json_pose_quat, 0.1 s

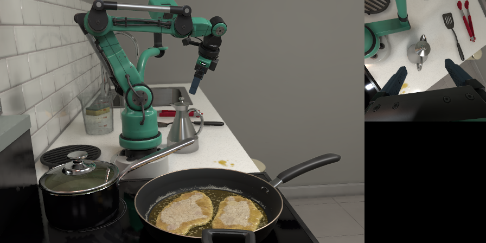R 142 140 209, -33 38 -86, 19 92 33, 76. Camera 202 -867 368, -10 96 -26, 99 10 -2
{"arm": {"position": [0.142, 0.140, 0.209], "rotation": [0.183, -0.062, -0.964, -0.185], "gripper": 0.076}}

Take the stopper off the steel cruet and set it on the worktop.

{"arm": {"position": [0.130, 0.144, 0.205], "rotation": [0.255, -0.210, -0.923, -0.198]}}
